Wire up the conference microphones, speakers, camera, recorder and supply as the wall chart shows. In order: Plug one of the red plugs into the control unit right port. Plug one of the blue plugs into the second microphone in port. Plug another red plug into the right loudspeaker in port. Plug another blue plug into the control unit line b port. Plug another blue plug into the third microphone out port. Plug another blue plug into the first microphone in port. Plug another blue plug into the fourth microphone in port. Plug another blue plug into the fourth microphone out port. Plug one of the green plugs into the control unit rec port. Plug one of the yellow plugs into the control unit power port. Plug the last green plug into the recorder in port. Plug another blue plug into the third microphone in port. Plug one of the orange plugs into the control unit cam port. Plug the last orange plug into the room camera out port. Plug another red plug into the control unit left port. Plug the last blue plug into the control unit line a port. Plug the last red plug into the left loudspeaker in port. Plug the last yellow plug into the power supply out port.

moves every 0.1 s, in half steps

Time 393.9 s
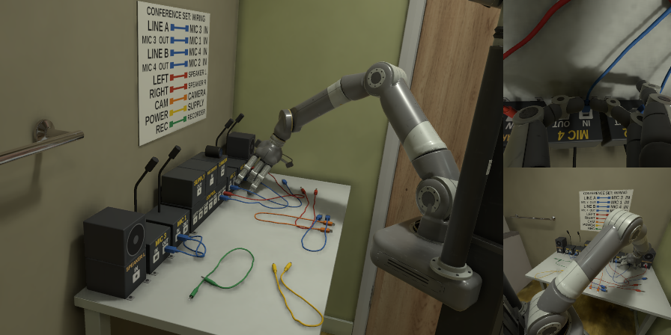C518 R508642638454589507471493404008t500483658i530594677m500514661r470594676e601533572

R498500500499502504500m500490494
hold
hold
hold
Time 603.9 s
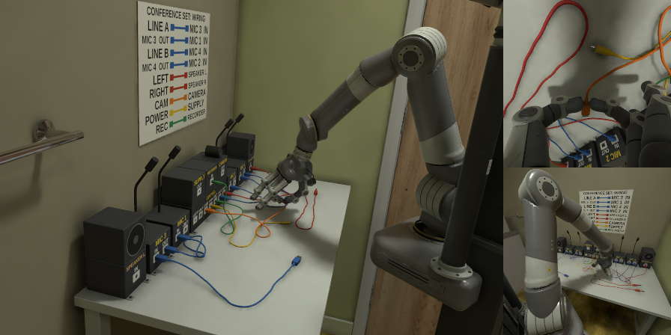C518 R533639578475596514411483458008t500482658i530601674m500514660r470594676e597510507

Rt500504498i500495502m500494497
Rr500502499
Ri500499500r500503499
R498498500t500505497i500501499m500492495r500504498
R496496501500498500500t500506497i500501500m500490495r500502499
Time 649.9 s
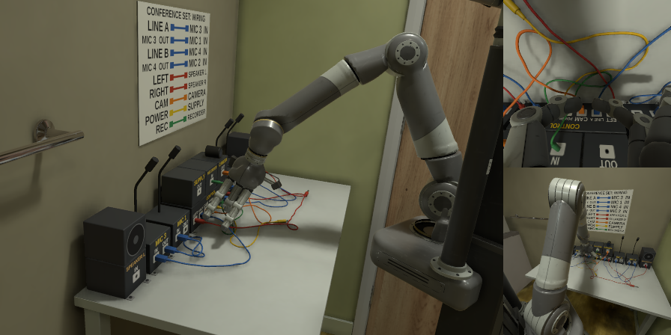C518 R494632545471594517458503409015t500480658i530625657m500518660r470625657e595513528

R587488543495546495500
R589492554495554495500
R590492560495558495500
R586494563495558495500
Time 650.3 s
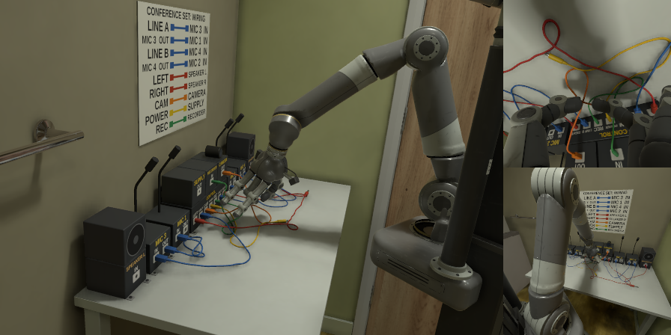C518 R515630557481596523425501434015t500480658i530625657m500518660r470625657e605508523

R581494569493560495500
R576492570492560497500
R572492571494562497500
R568492573494562497500
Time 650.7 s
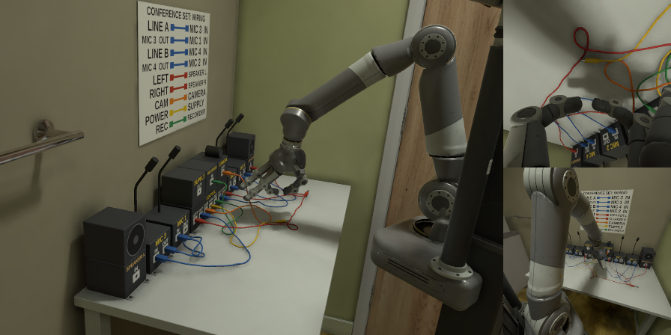C518 R532629573494597523403500476015t500480658i530625657m500518660r470625657e611507523

R564494574494560499500
R560496572494556501500
R555500565494554501500
R547506553496544501500
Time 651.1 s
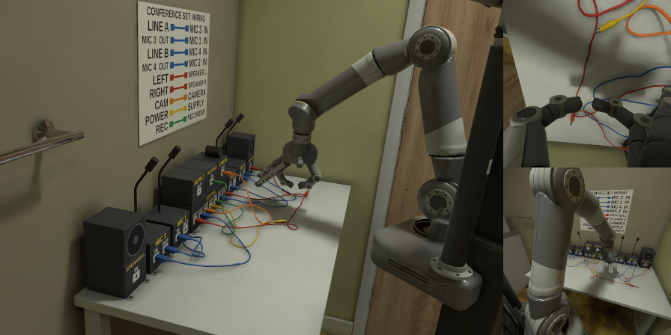C518 R545628588502598519402498519015t500480658i530625657m500518660r470625657e612507526

R536510542498534502500
R524512528498522500500
R512514516500512500500
R507512507500506500500
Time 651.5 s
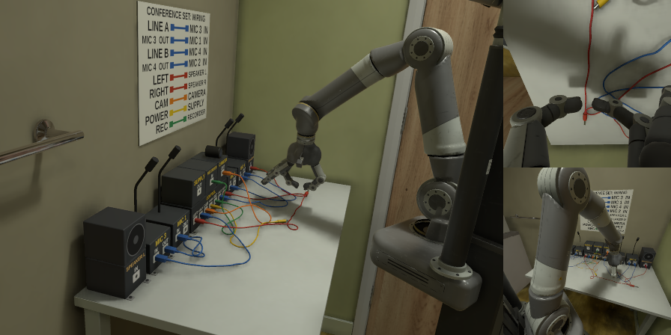C518 R550631593504598517406498534015t500480658i530625657m500518660r470625657e611508529

R504506503
R500502500
hold
hold
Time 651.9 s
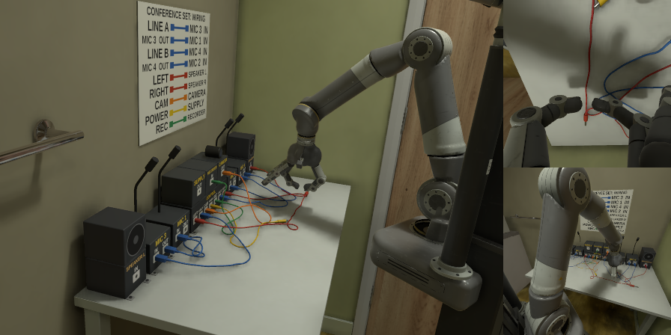C518 R550632593504598517406498534015t500480658i530625657m500518660r470625657e610508530

hold
R500504500500502500500
R500508500500504500500
R498518502500508500500
R498528502500512500500
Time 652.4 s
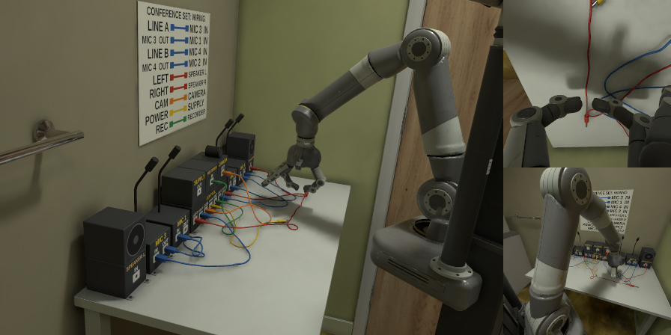C518 R550634594505598517407498537015t500480658i530625657m500518660r470625657e609509531

R498538502500512500500
R498544502502512500500
R498542500500510500500
R498536500500506500500
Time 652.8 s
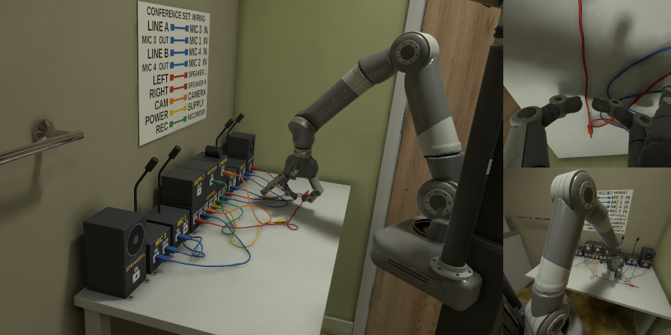C518 R549643594507598516411498546015t500480658i530625657m500518660r470625657e604511535

R500530502
R500524500
R500518500
R502512500
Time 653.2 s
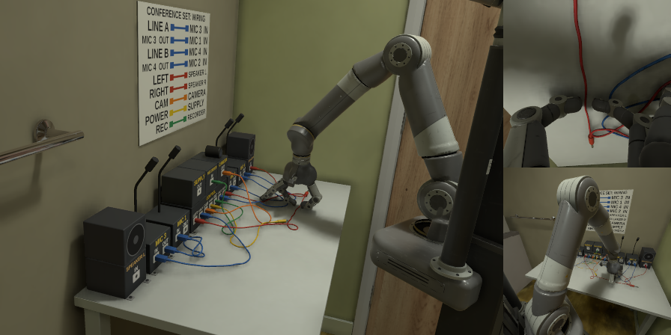C518 R549649594507598516411498547015t500480658i530625657m500518660r470625657e601513537

R502508500
Rt500501500
hold
hold
Rt500504500m500495500
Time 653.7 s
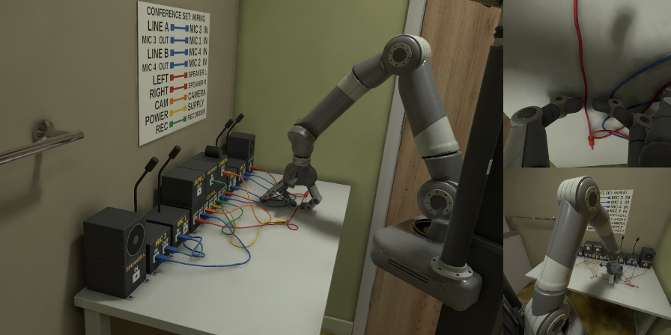C518 R549649594506598517411498546014t500481657i530626656m500518660r470625657e600513537

hold
hold
Rt500503500m500495500
Rt500503501
